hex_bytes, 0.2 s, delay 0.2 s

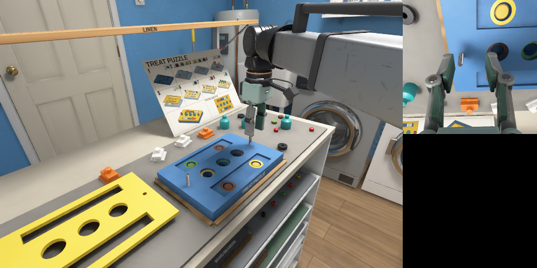R 139 277 559, -1 100 0, -71 -1 -71, 40. Camera 387, -2 46 89, 100 4 0

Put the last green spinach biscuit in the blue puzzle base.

76E5C480E80080080095D
